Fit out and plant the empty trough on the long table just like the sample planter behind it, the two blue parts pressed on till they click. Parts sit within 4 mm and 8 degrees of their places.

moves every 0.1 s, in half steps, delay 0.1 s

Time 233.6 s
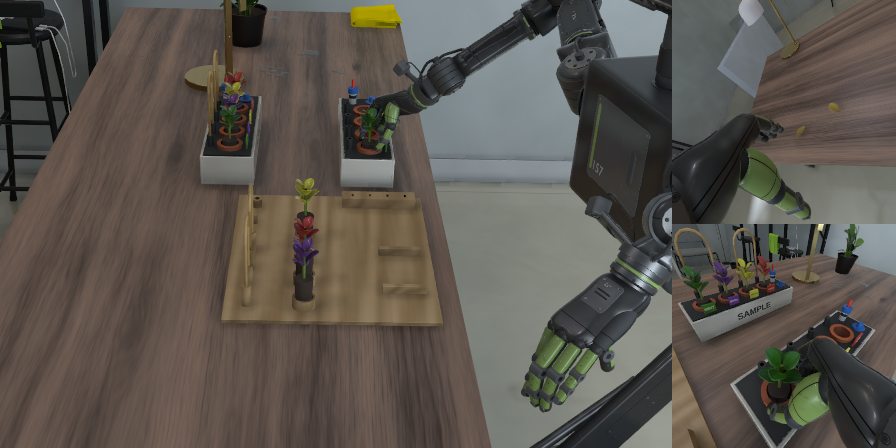C529 R525731753457586472450502587029t515517624i515577625m506544574r490541565l478540558e622647746 L574688493500600500587500548096t515512623i521394624m504394625r487393622l472396602e671644490

Rr500499501
hold
hold
R504496499
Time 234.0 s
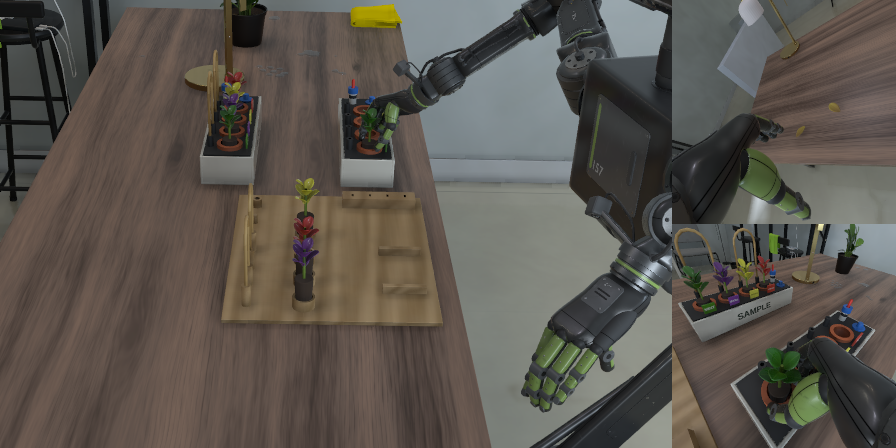C529 R525731752457586472450502587029t514516624i515577625m506544574r490540566l479539559e622647746 L574688493500600500587500548096t515512623i521394624m504394625r487393622l472396602e671644490

R510492500
R516488502
R521484503
R528472503
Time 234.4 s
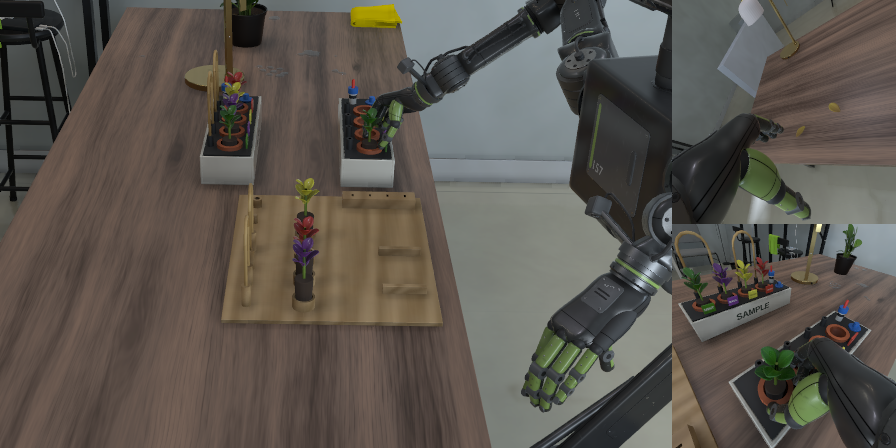C529 R528729753456586472450502587029t514516624i515577625m506544574r490540566l479539559e624646746 L574688493500600500587500548096t515512623i521394624m504394625r487393622l472396602e671644490

R533458499500502500500
R547438497
R554428490500502500500
R534438460500502500500
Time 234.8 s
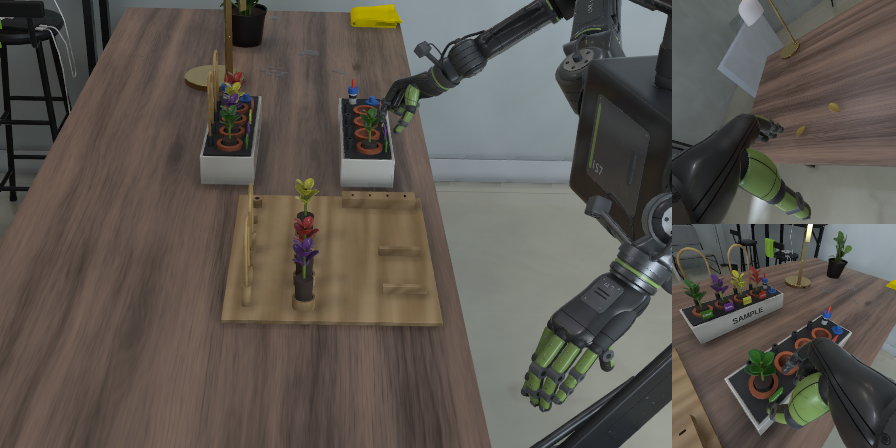C529 R538716752456586473451502587029t514516624i515577625m506544574r490540566l479539559e636634740 L574688493500600500587500548096t515512623i521394624m504394625r487393622l472396602e671644490

R505460426500502500500
R480482407500502500500
R466498400500502500500
R461504396499502498500
